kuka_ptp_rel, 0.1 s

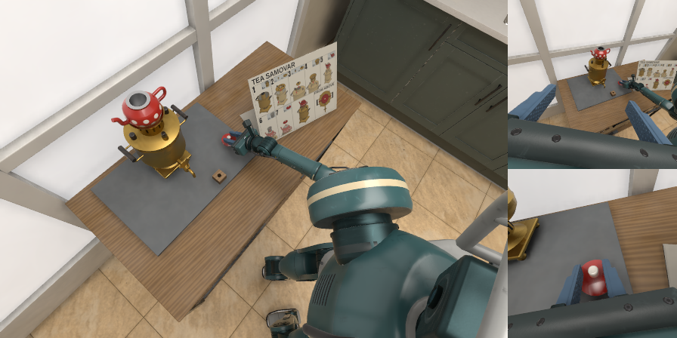R joints -27 17 40 87 -149 19 -1, 275 -640 47, 64 -54 -54, -65 -76 0, 31. L joints 89 41 -38 117 -76 75 4, 378 44 644, 29 -83 -48, -96 -26 -12, 110. Torso joints 478. Base. Camera 292 -88 971, -11 -40 -91, -99 8 8

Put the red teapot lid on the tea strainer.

R: PTP_REL {A1 0.13, A2 -0.03, A3 -0.01, A4 -0.06, A5 -0.09, A6 0.03, A7 -0.02}
R: GRIP(7.8)
